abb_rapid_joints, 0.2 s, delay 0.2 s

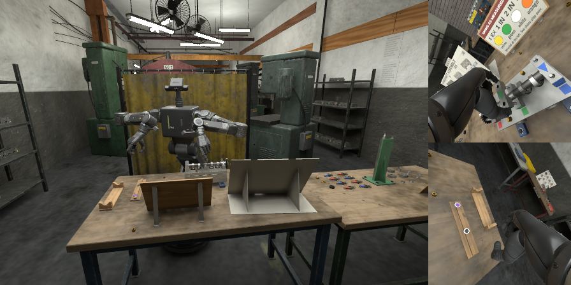R joints 96 14 -89 90 57 -103 94, 532 -46 202, -5 -10 -99, 90 -43 0, 18, tips 17 24 107, 17 70 108, 6 43 74, -10 40 66, -22 39 60. L joints 62 68 -56 133 45 -108 71, 387 347 171, -10 23 -97, -91 -42 0, 46, tips 16 -6 125, 15 -89 125, 7 -45 63, -10 -43 56, -22 -42 51. Torso joints 289. Base. Camera 1533 757 590, -92 -28 -26, -29 96 -1
T_ROB_R: MoveAbsJ [95.6,14.3,-88.6,89.7,57.1,-103.2,93.9], vmax, fine, tool0;
T_ROB_R: g_MoveTo 17.7;
T_ROB_R: Set_thumb [16.7,24.0,106.8];
T_ROB_R: Set_index [17.0,70.0,107.7];
T_ROB_R: Set_middle [6.5,43.4,74.0];
T_ROB_R: Set_ring [-9.7,40.4,66.0];
T_ROB_R: Set_little [-21.7,39.2,59.9];
T_ROB_L: MoveAbsJ [61.6,68.4,-55.9,133.4,45.2,-107.7,70.8], vmax, fine, tool0;
T_ROB_L: g_MoveTo 46.3;
T_ROB_L: Set_thumb [16.3,-5.8,124.6];
T_ROB_L: Set_index [14.6,-89.0,125.5];
T_ROB_L: Set_middle [6.5,-45.1,62.9];
T_ROB_L: Set_ring [-10.3,-42.8,56.2];
T_ROB_L: Set_little [-21.8,-41.7,51.1];
Set_torso [288.8];
Set_base [0.0,0.0,0.0];

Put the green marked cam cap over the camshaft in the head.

T_ROB_R: Set_thumb [16.6,24.1,106.8];
T_ROB_R: Set_index [16.9,70.0,107.6];
T_ROB_R: Set_middle [6.5,43.8,73.4];
T_ROB_R: Set_ring [-9.7,39.9,65.3];
T_ROB_R: Set_little [-21.4,38.4,59.2];
T_ROB_L: MoveAbsJ [60.8,68.4,-56.3,133.2,44.4,-107.0,71.1], vmax, fine, tool0;
T_ROB_L: g_MoveTo 31.3;
T_ROB_L: Set_thumb [17.2,-24.1,123.5];
T_ROB_L: Set_index [15.8,-70.3,124.6];
T_ROB_L: Set_middle [6.6,-44.4,62.8];
T_ROB_L: Set_ring [-10.4,-43.2,56.0];
T_ROB_L: Set_little [-21.4,-41.6,51.1];
